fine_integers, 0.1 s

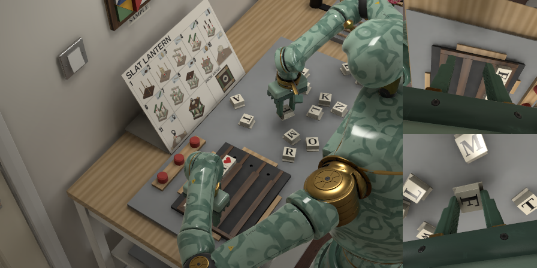R 407 -181 78, 1 -1 -100, 46 89 0, 33. L 368 290 122, 0 -1 -100, 100 -1 0, 44. Base. Camera -166 949 1457, 41 -50 -76, -81 -58 -5
40736,-18085,7785,7435,30426,-104,3293,36776,28974,12161,22267,22074,-18,4366,0,0,0

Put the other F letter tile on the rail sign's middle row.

40542,-12699,7741,11987,28963,6,0,36777,28988,12163,22262,22066,-20,4366,-2,-3,-1
